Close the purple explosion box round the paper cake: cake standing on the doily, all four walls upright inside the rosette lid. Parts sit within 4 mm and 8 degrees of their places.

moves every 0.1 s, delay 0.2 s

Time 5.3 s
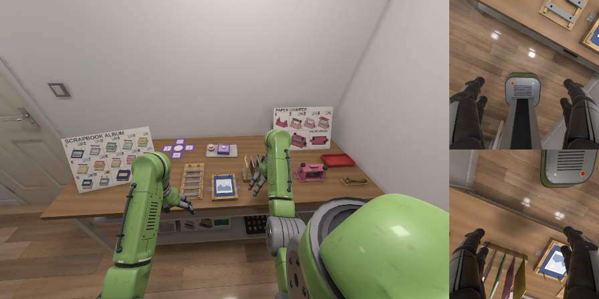C539 R548650368500600500412500453126t518426647i518574647m482574647r482426647e542615295 L453640324500600500589500546126t518574647i518426647m482426647r482574647e452605251

B510501501
B510501501
B511502502
B511502502
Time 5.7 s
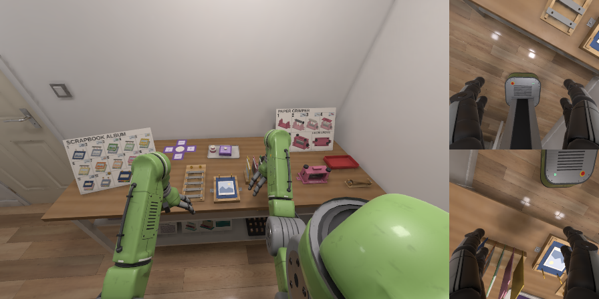C539 R548650368500600500412500453126t518426647i518574647m482574647r482426647e542615295 L453640324500600500589500546126t518574647i518426647m482426647r482574647e452605251

B511501502
B510501502
B510501502
B510502502
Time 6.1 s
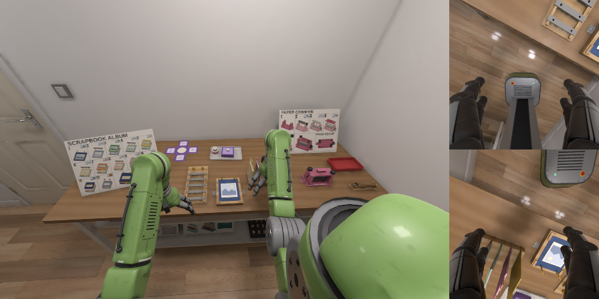C539 R548650368500600500412500453126t518426647i518574647m482574647r482426647e542615295 L453640324500600500589500546126t518574647i518426647m482426647r482574647e452605251

B511501502
B510501501
B509501501
B508502502
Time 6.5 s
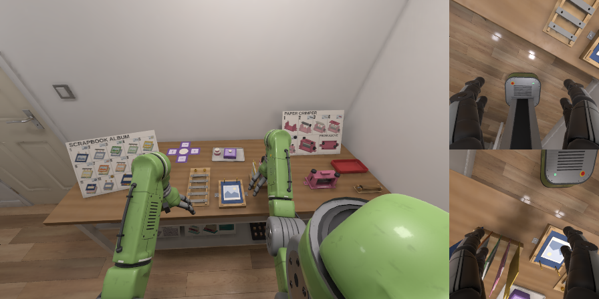C539 R548650368500600500412500453126t518426647i518574647m482574647r482426647e542615295 L453640324500600500589500546126t518574647i518426647m482426647r482574647e452605251

B508501502
B507501501
B507501501
B506501501
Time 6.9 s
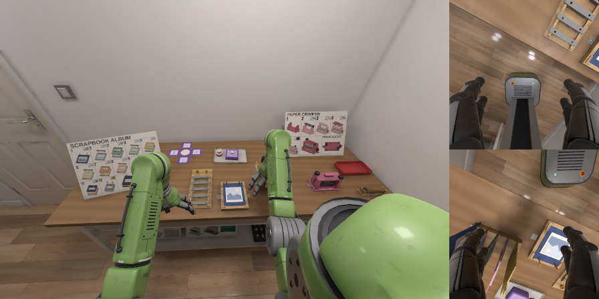C539 R548650368500600500412500453126t518426647i518574647m482574647r482426647e542615295 L453640324500600500589500546126t518574647i518426647m482426647r482574647e452605251

B504500501
B503500500
hold
B502500500
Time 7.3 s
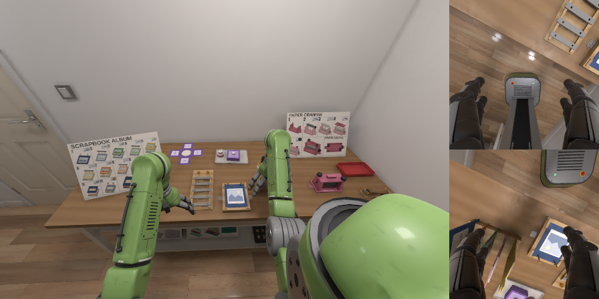C540 R548650368500600500412500453126t518426647i518574647m482574647r482426647e542615295 L453640324500600500589500546126t518574647i518426647m482426647r482574647e452605251

hold
hold
hold
B501500500
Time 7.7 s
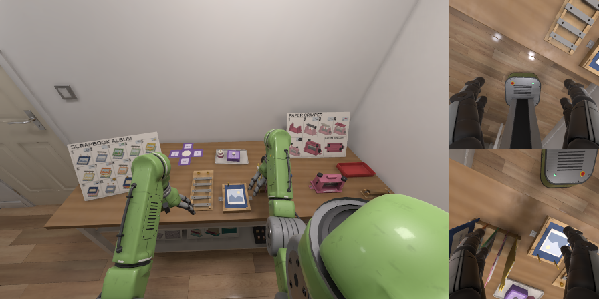C539 R548650368500600500412500453126t518426647i518574647m482574647r482426647e541615296 L453640324500600500589500546126t518574647i518426647m482426647r482574647e452605252

hold
B502501501
B502501501
B503500501
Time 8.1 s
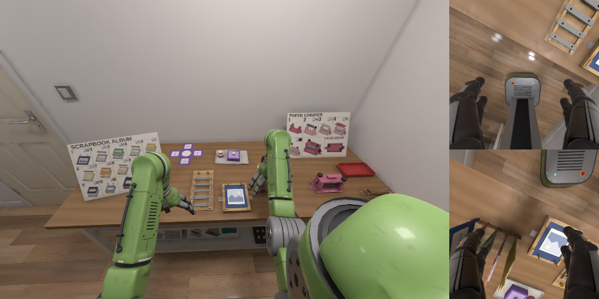C539 R548650368500600500412500453126t518426647i518574647m482574647r482426647e541615296 L453640324500600500589500546126t518574647i518426647m482426647r482574647e451605252

B503500500
B503501500
B503501500
B504500501
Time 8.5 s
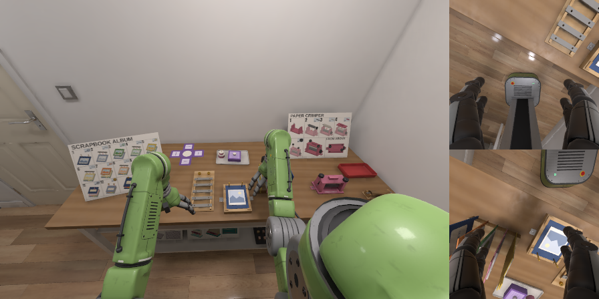C539 R548650368500600500412500453126t518426647i518574647m482574647r482426647e542615296 L453640324500600500589500546126t518574647i518426647m482426647r482574647e452605252

B504500501
B504501501
B504501501
B505500501
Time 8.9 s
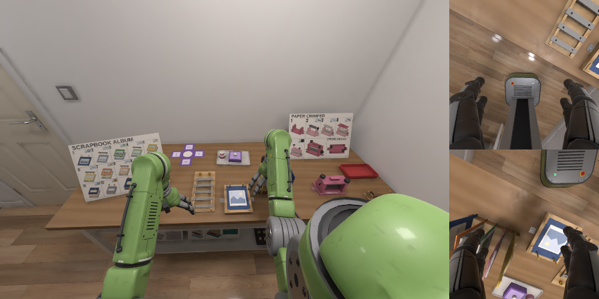C539 R548650368500600500412500453126t518426647i518574647m482574647r482426647e542615296 L453640324500600500589500546126t518574647i518426647m482426647r482574647e452605252

B505500501
B505501501
B505501501
B505501500
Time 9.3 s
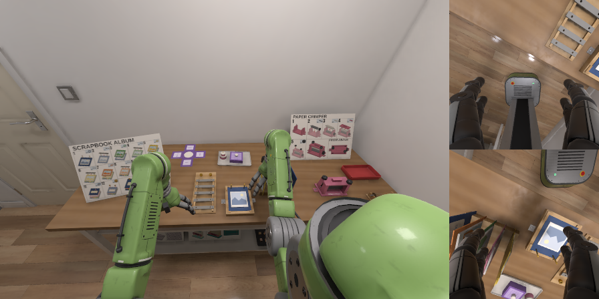C539 R548650368500600500412500453126t518426647i518574647m482574647r482426647e542615296 L453640324500600500589500546126t518574647i518426647m482426647r482574647e452605252

B505501501
B506501501
Rr500503501 B506500501
Rr500505502 B505500501
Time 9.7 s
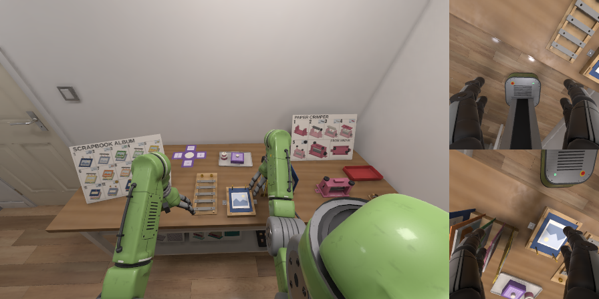C539 R548650368500600500411500454126t518426647i518574647m482574647r482423645e542615296 L452640324500600500589500546126t518574647i518426647m482426647r482574647e452605252

Rr500507503 B505501501
Rr500509504 B506501501
Rr500510505 B506501501
Rr500512505 B505501502
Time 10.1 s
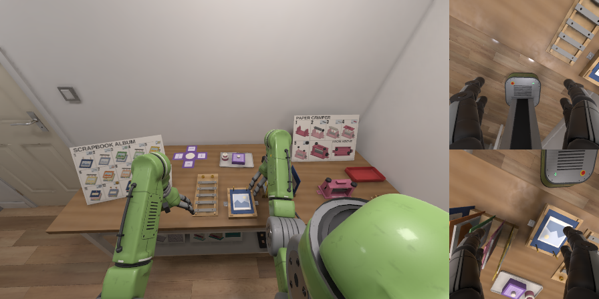C539 R548650368500600500411500455126t518426647i518574647m482574647r482420644e541615296 L452640324500600500589500546126t518574647i518426647m482426647r482574647e451605252

Rr500514506 B505501501
Rr500502500 B505500501
Rr500497499 B505500500
Rr500495498 B505501501
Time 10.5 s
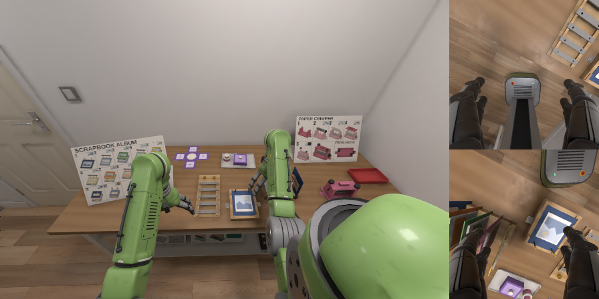C539 R548650368500600500411500454126t519425646i518574647m482574647r482431649e542615295 L453640324500600500589500546126t518574647i518426647m482426647r482574647e452605251

B505501501
Rt498502501 B504500501
B504500501
B504501501
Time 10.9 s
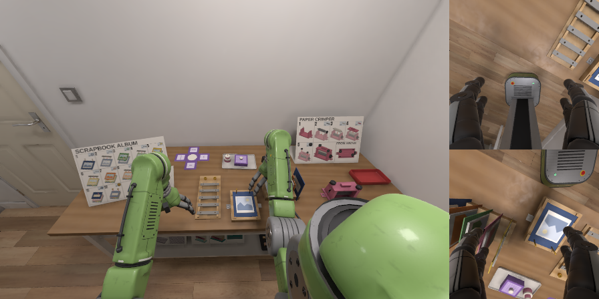C539 R548650368500600500411500454126t520424646i518574647m482574647r482427647e541615296 L452640324500600500589500546126t518574647i518426647m482426647r482574647e451605252

Rt497506502 B504501500
B503500500
Rt496508503 B503500501
hold
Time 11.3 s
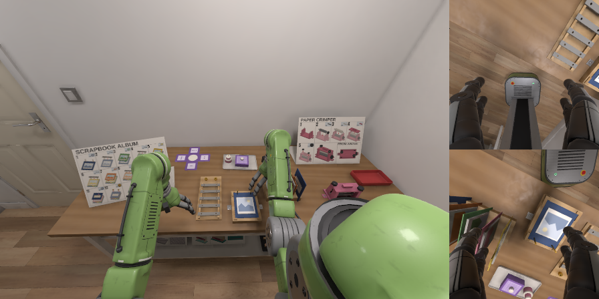C539 R548649368501600500411501455126t520422645i518574647m482574647r482426647e541615296 L452640324500600500589500546126t518574647i518426647m482426647r482574647e451605252

Rt496510504 B502501501
Rt495511504 B502500501
Rt495512505 B502500500
Rt495513505
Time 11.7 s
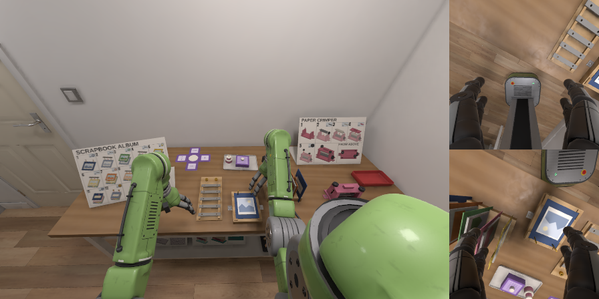C539 R548649368501600500410501456126t520421645i518574647m482574647r482426647e541615296 L452640324500600500589500546126t518574647i518426647m482426647r482574647e451605253

Rt494514505 B501501500
hold
Rt494514505 B502500501
Rt494513504 B508501502
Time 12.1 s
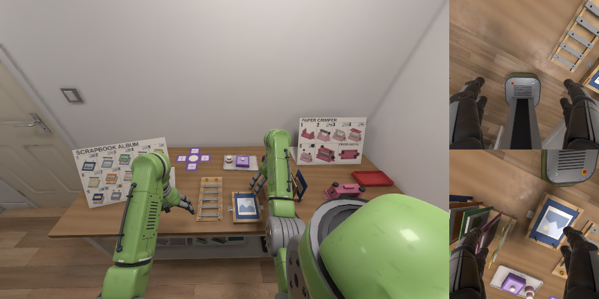C539 R548649368502600501410502456126t520423645i518574647m482574647r482426647e541615297 L452640324500600500589500546126t518574647i518426647m482426647r482574647e451605253

Rt496511503 B518502503
B528504505
Rt496516505 B537505507
Rt494522507 B545506508
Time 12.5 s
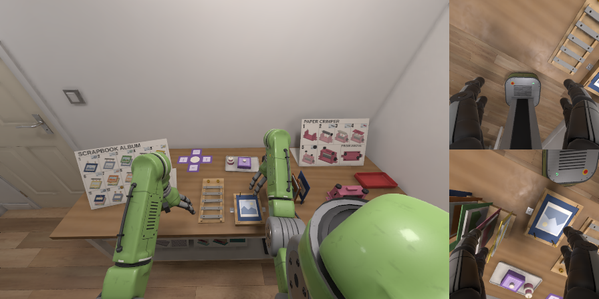C539 R548648369503600501410503457126t519420644i518574647m482574647r482426647e540615297 L452640325500600501589500546126t518574647i518426647m482426647r482574647e450606254

Rt498511504 B550506508
Rt497517506 B553507510
Rt502495499 B554508509
Rt503492498 B552507508
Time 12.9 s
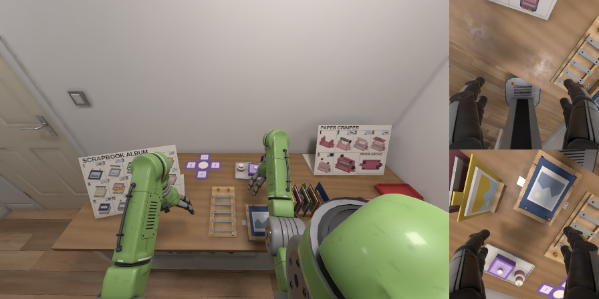C540 R547650368501600500411501454123t516435649i518574647m482574647r482426647e543615293 L452641324500600500589500546126t518574647i518426647m482426647r482574647e453605249

Rt503492498 B548506507
B543506507
B536505506
B528504505
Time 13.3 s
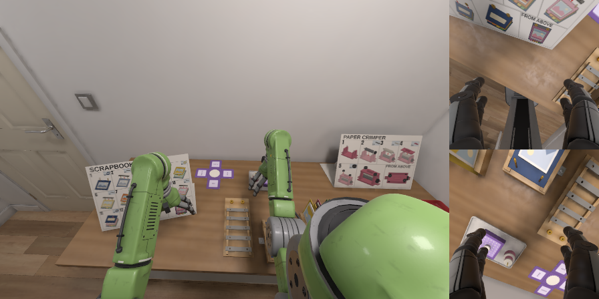C540 R548650367500600500411500453126t518427647i518574647m482574647r482426647e543615293 L453640323500600500589500546126t518574647i518426647m482426647r482574647e453605249

B518502503
hold
hold
hold
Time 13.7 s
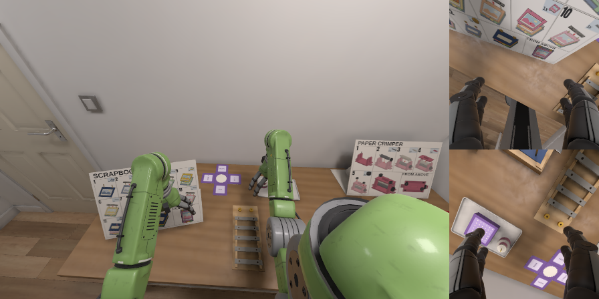C540 R548650367500600500412500453126t519426647i518574647m482574647r482426647e543615294 L453641323500600500589500546126t518574647i518426647m482426647r482574647e453605249

hold
hold
hold
hold
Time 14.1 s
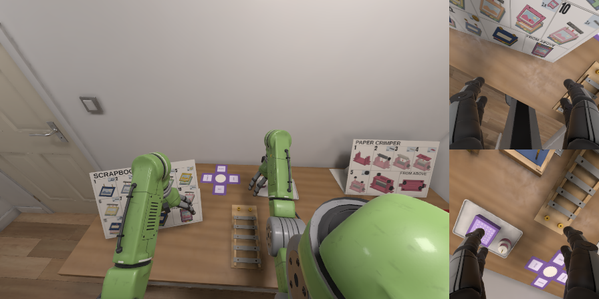C539 R547650368500600500412500453126t519426647i518574647m482574647r482426647e541615297 L452640324500600500589500546126t518574647i518426647m482426647r482574647e451605252

hold
hold
hold
hold
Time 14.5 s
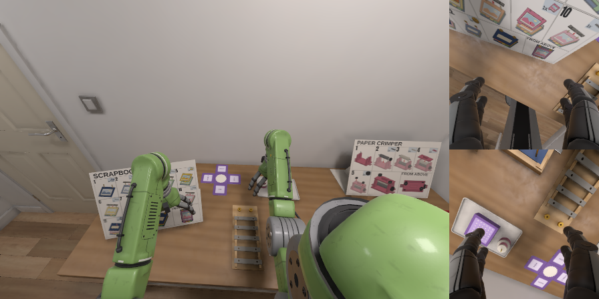C540 R548650368500600500412500453126t519426647i518574647m482574647r482426647e542615295 L453640324500600500589500546126t518574647i518426647m482426647r482574647e452605251

hold
hold
hold
hold
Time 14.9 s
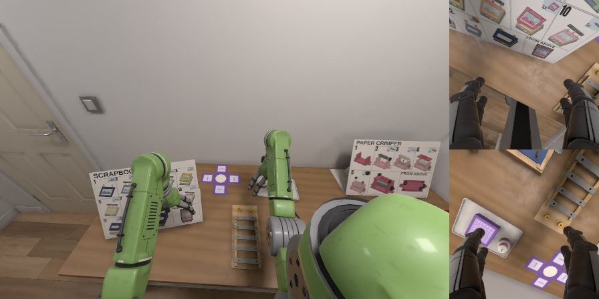C539 R548650368500600500412500453126t519426647i518574647m482574647r482426647e541615296 L453640324500600500589500546126t518574647i518426647m482426647r482574647e452605252

hold
hold
hold
R494499503500497500500 L502500500500494500500t500497500i500503500m500503500r500497500
R488500507500494500500e496496507 L506501500500487500500t500492500i500509500m500509500r500491500
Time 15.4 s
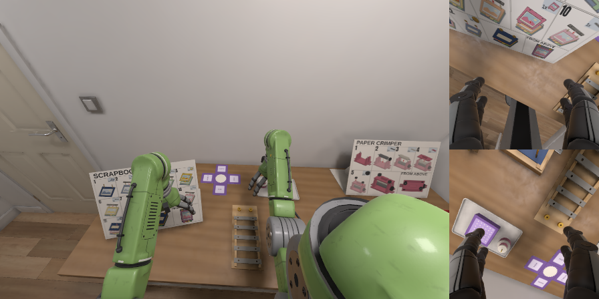C539 R548650368500600500412500453126t519426647i518574647m482574647r482426647e541615296 L453640324500600500589500546126t518574647i518426647m482426647r482574647e451605252

R480500512500489500500e494493510 L512501501500478500500t500488500i500512500m500512500r500488500
R474500515500485500500e491490513 L516502502500471500500t500489500i500511500m500511500r500489500
R469500518501483500500e489490516 L519502502500466500500t500492500i500511500m500511500r500489500
R468500520501482500500e488493519 L519502502501464500500t500494500i500511500m500511500r500489500
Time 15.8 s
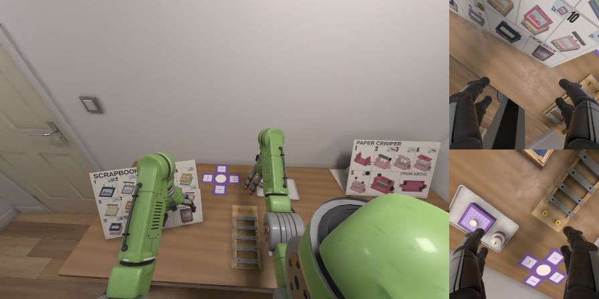C539 R541650372500600499418500443126t519426647i518574647m482574647r482426647e540614299 L456641325500600500575500567112t518564647i518436647m482436647r482564647e453606253

R467499521501482500500e487493520 L520503502501463500500t500495500i500511500m500511500r500489500
R466499521501482500500 L520502503500462500500t500495500i500510500m500510500r500490500
R466499521501481500500 L520502503500462499500t500493500i500504500m500504500r500496500
R467500521501481501500 L520502502501463499500t500492500i500504500m500504500r500496500
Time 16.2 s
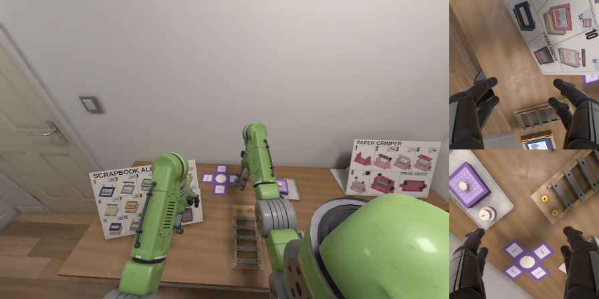C540 R528650381501600499436500424126t519426647i518574647m482574647r482426647e535609306 L465642326500600500530500595090t518556647i518449647m482449647r482551647e456608254

R467500521501482501500 L520502502501463500500t500501500i500505500m500505500r500495500
R467499520501482501500 L521502502500463500500t500490500i500522498m500522498r500478498
R467499520502481500500 L520502502500463500500t500499500i500501500m500500499r500500499
R467500521502481500500 L520502502500463499500t500494500i500504500m500504500r500496500
